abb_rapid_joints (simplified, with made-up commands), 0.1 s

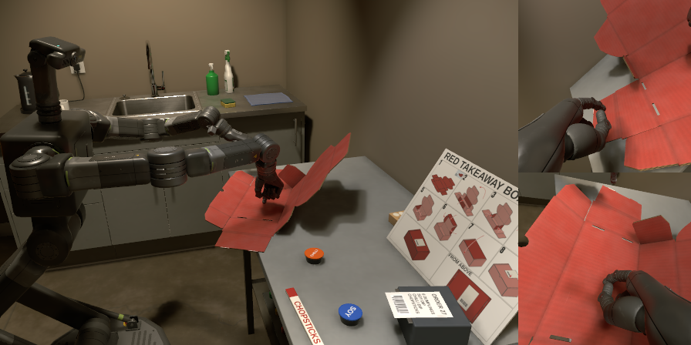R joints 96 5 -98 34 111 -73 -24, 626 -48 882, -30 -19 -93, 55 77 -33, 0, tips 33 78 94, 29 108 122, 5 40 64, -10 38 59, -22 37 54. L joints 64 48 -50 95 49 -64 30, 619 250 915, 18 -7 -98, -97 16 -18, 0, tips 33 -78 95, 29 -110 121, 6 -40 64, -10 -37 58, -22 -37 55. Torso joints 238. Base. Camera 475 -1257 1530, 11 91 -40, 99 -14 -3
T_ROB_R: MoveAbsJ [95.8,5.0,-97.8,34.4,110.7,-73.0,-24.1], v10, fine, tool0;
T_ROB_R: g_MoveTo 0.0;
T_ROB_R: Set_thumb [32.8,78.1,94.5];
T_ROB_R: Set_index [28.9,107.7,121.8];
T_ROB_R: Set_middle [5.2,39.9,64.0];
T_ROB_R: Set_ring [-9.7,37.8,58.7];
T_ROB_R: Set_little [-21.8,37.0,54.3];
T_ROB_L: MoveAbsJ [64.3,47.6,-49.9,95.1,49.5,-63.9,30.4], v10, fine, tool0;
T_ROB_L: g_MoveTo 0.0;
T_ROB_L: Set_thumb [32.6,-78.3,94.6];
T_ROB_L: Set_index [28.7,-109.8,121.2];
T_ROB_L: Set_middle [5.7,-40.2,63.8];
T_ROB_L: Set_ring [-9.9,-37.4,58.5];
T_ROB_L: Set_little [-21.9,-37.5,54.8];
Set_torso [238.0];
Set_base [0.0,0.0,0.0];

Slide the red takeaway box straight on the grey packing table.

T_ROB_R: MoveAbsJ [95.5,4.1,-98.7,32.9,110.1,-74.2,-24.1], v60, fine, tool0;
T_ROB_R: Set_thumb [32.2,78.3,94.5];
T_ROB_R: Set_index [24.9,100.7,123.8];
T_ROB_R: Set_middle [5.3,39.1,64.5];
T_ROB_R: Set_ring [-10.4,37.4,58.3];
T_ROB_R: Set_little [-21.6,37.1,54.2];
T_ROB_L: MoveAbsJ [68.5,41.5,-50.7,81.4,49.3,-60.1,22.1], v600, fine, tool0;
T_ROB_L: Set_thumb [32.5,-78.4,94.7];
T_ROB_L: Set_middle [5.3,-40.3,64.3];
T_ROB_L: Set_ring [-10.0,-37.2,58.3];
T_ROB_L: Set_little [-21.7,-37.5,54.7];
Set_base [0.1,0.0,0.0];
